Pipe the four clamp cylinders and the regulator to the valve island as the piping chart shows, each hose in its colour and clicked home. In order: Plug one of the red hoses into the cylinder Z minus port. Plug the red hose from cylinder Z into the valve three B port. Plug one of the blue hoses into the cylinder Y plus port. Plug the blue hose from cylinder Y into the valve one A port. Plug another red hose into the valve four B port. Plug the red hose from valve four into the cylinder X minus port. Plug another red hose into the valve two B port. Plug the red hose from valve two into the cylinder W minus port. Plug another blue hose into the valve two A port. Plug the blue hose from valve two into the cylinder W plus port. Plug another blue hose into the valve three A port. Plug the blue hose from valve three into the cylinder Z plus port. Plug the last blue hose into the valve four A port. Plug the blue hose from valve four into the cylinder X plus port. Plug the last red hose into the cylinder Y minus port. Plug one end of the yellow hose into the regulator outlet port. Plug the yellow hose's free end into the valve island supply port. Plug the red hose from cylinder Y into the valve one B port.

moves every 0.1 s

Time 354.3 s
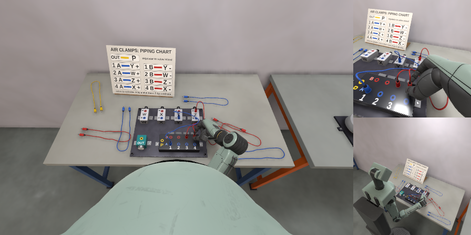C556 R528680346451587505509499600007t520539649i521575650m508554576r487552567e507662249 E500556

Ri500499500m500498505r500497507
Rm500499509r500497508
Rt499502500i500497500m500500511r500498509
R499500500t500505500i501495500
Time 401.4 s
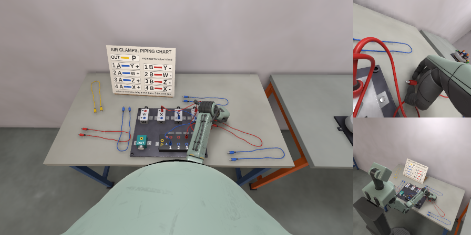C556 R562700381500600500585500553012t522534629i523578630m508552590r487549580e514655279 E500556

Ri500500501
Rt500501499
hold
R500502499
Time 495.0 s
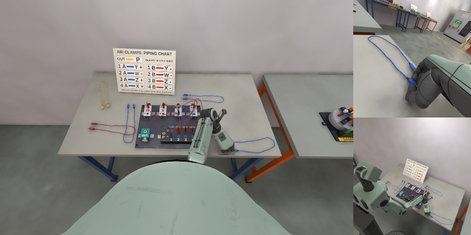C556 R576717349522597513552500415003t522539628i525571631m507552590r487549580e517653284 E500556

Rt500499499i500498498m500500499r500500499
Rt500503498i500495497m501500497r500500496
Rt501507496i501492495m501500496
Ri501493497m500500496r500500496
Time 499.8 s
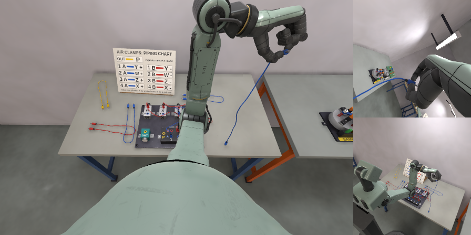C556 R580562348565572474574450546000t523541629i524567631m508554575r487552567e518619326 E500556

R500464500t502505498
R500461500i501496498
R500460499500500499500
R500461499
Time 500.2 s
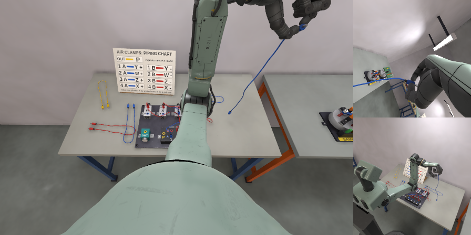C556 R580547348565572474573450546000t524541629i525567631m508554575r487552567e520603335 E500556

R500463500
R500469500
R500476500
R500483500
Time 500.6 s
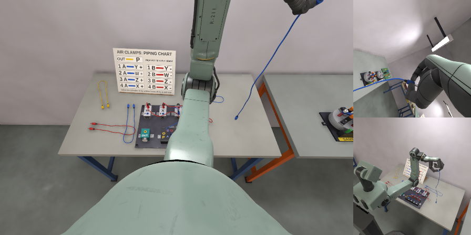C556 R580532348565571474573450546000t524541629i525567631m508554575r487552567e521590340 E500556

R500489500
R500495500
hold
hold
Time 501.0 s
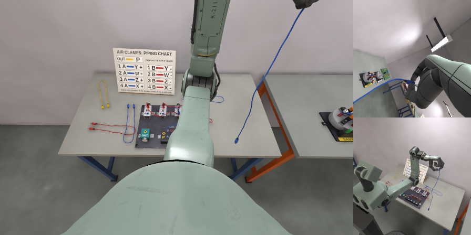C556 R580530348565571474573450546000t524541629i525567631m508554575r487552567e521587341 E500556

hold
hold
hold
hold
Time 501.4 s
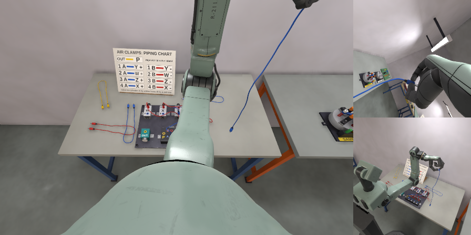C556 R580530348565571474573450546000t524541629i525567631m508554575r487552567e521587341 E500556

hold
hold
hold
hold
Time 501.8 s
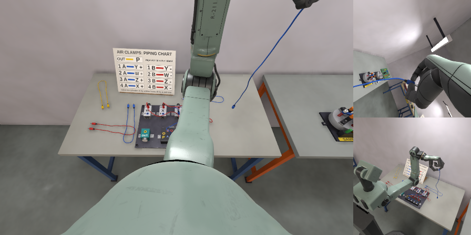C556 R580530348565571474573450546000t524541629i525567631m508554575r487552567e521587341 E500556

hold
hold
hold
hold
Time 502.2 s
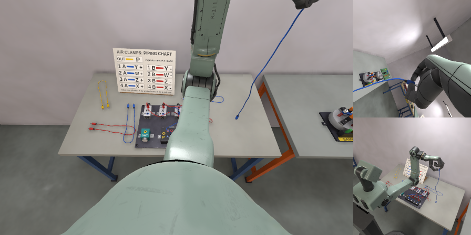C556 R580530348565571474573450546000t524541629i525567631m508554575r487552567e521587341 E500556

hold
Rt500505498
hold
hold
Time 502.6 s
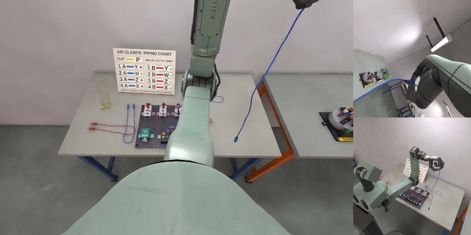C556 R580530348565571474573450546000t524541629i525567631m508554575r487552567e521587341 E500556

hold
hold
hold
hold
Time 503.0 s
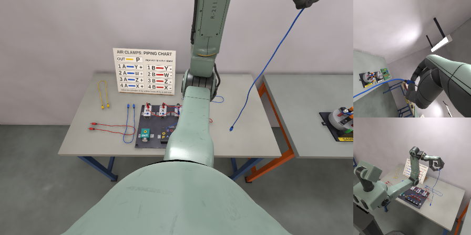C556 R580530348565571474573450546000t524541629i525567631m508554575r487552567e521587341 E500556

hold
hold
hold
hold
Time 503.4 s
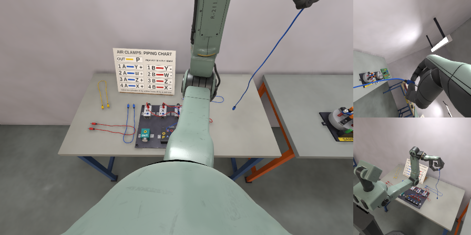C556 R580530348565571474573450546000t524541629i525567631m508554575r487552567e521587341 E500556

hold
hold
hold
hold
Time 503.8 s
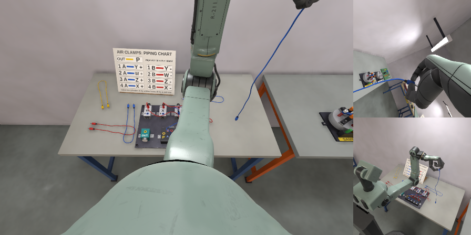C556 R580530348565571474573450546000t524541629i525567631m508554575r487552567e521587341 E500556

R500503499e501502500
R500510499e501510500
R500518500e500518500
R500524501e500523499
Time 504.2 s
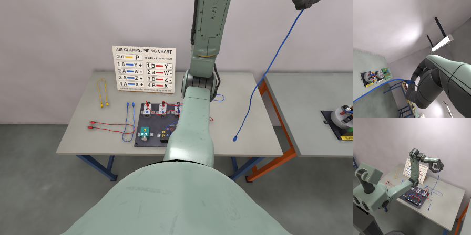C556 R580530348565571474573450546000t524541629i525567631m508554575r487552567e521587341 E500556

R500525501e500524499
R500523500e500522500
R500520499e500519501
R500514499e500514502
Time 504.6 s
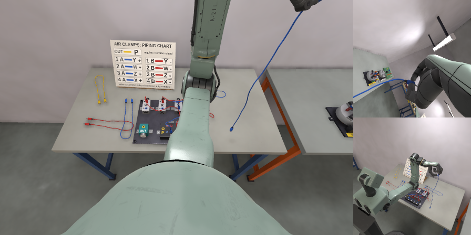C556 R580531348565571474573450546000t524541629i525567631m508554575r487552567e521587341 E500556

R500506500
hold
hold
hold
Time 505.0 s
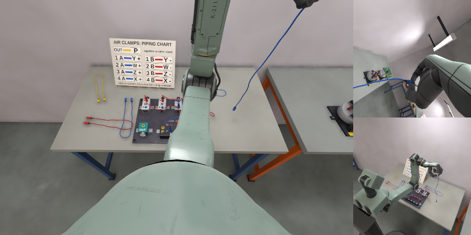C556 R580530348565571474573450546000t524541629i525567631m508554575r487552567e521587341 E500556

hold
hold
hold
hold
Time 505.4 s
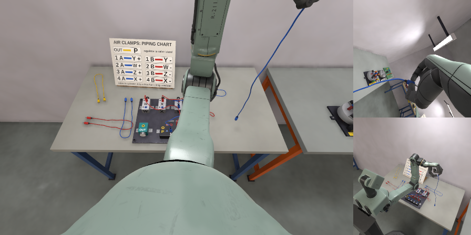C556 R580530348565571474573450546000t524541629i525567631m508554575r487552567e521587341 E500556

R501500500
R504500501500498500500
R513501506499494501500t499505498i501495497
R523501510499491501500
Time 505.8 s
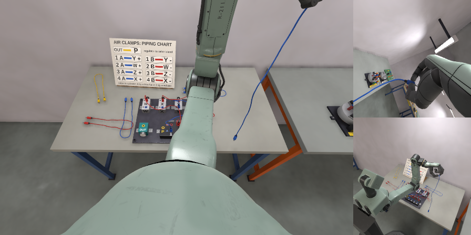C556 R585530350566571477571451551000t523541629i525567631m508554575r487552567e524587341 E500556

R527503511497491501500
R527505511494491501500t500506497i501494496
R525507512492492501500t501508497i501493496
R522508512490493501500t501509496i501492495
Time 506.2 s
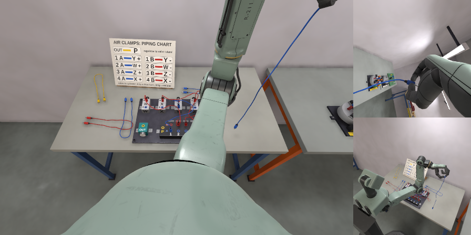C556 R596532356568570478564458564000t523541629i525568631m508554575r487552567e535587338 E500556

R521510512488493500500i502491495
R520511512488493499500t501510495i502490494
R518513510489493499500
R514516510491493499500
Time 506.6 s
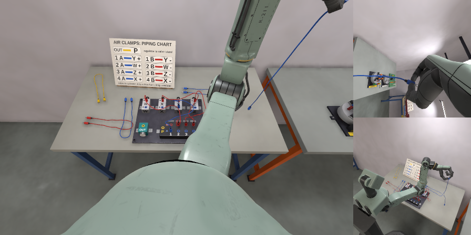C556 R605538360571565472557471577000t523542629i524567631m508554575r487552567e541589335 E500556

R509519508494492499500
R504520507496492499500t500508496i502491495
R499523505498493499500i502492496
R494527503500494500500t500504498i501495497
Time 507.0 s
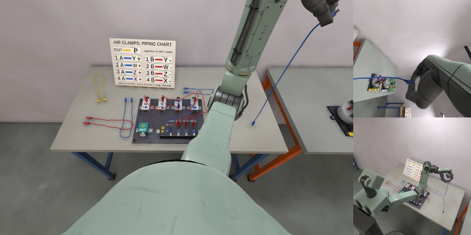C556 R606548363574563477548474584000t523542629i525568631m508554575r487552567e543597331 E500556

R490530501501495501500
R485532500500496500500
R477534498500498500500
R468535497
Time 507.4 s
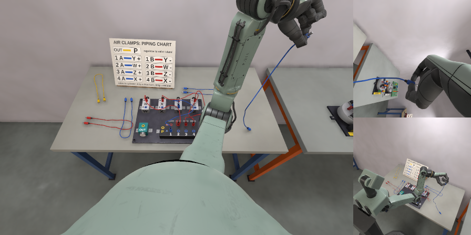C556 R598562363575563481543474586000t523541629i525567631m508554575r487552567e537612326 E500556

R459535495t500505497
R453535494t500506497i501494497
R451535494t500507497i501493496
R451535494t500509497i501492496
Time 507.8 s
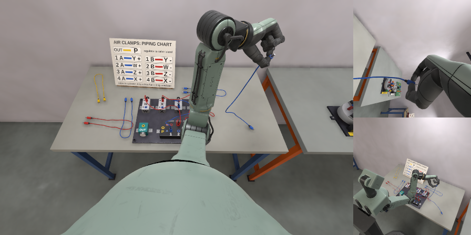C556 R577578361576563482543473586000t523541629i525567631m508554575r487552567e521627320 E500556

R452536495499500502500t501510496i502491495
R454536498500498503500t501510495i502490494
R458535503500496506500
R463534507500494509500t500510495
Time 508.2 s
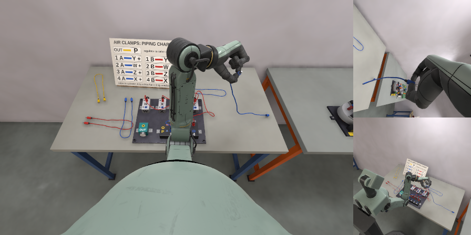C556 R558594361573567486540475588000t523542629i524568631m508554575r487552567e506639310 E500556

R470534513500492511500
R477535516501490513500
R486535519501489515500
R496534520500489515500
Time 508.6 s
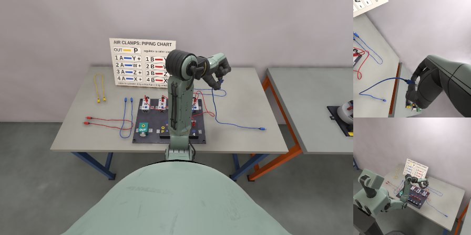C556 R548608368562578495532481593000t523542629i524568631m508554575r487552567e505644303 E500556

R507534521500489514500
R516536522500489514500
R523536523500490514500
R527536522500490513500
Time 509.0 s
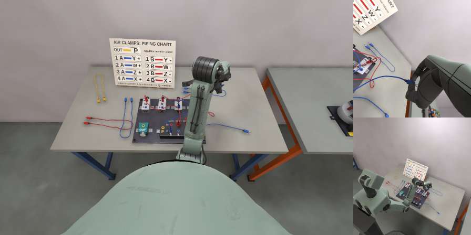C556 R554627379543590503518488598000t523542629i524568631m508554575r487552567e515646298 E500556

R529537520500491512500
R530538518500492511500
R530539515499492511500
R531540512499493510500
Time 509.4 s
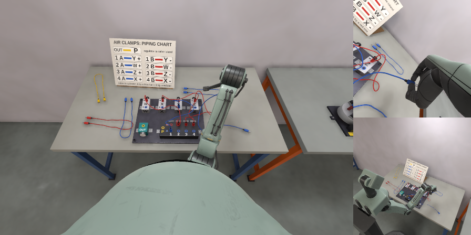C556 R566644386526596504508494600000t523542629i524568631m508554575r487552567e525646295 E500556

R533541510500494509500
R533542508500494508500
R533542507499494508500
R533542507499495507500
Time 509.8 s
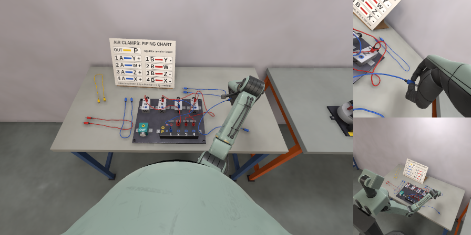C556 R580663390513599503499497600000t523542629i524568631m508554575r487552567e534644293 E500556

R532540507499495507500
R531538507499496507500
R530535506499496505500
R528532505499497504500
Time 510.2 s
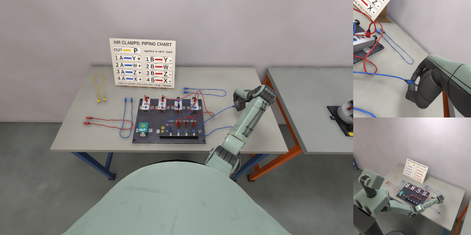C556 R590679393504600501493500600000t523542629i524568631m508554575r487552567e543638296 E500556

R526529504500498503500
R524526503500498502500
R522524503500499501500
R520521502
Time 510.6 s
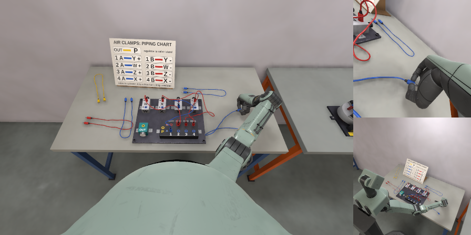C556 R601693394499600499490501600000t523542629i524568631m508554575r487552567e552630300 E500556

R517519501
R512515501
R507511501
R503507500
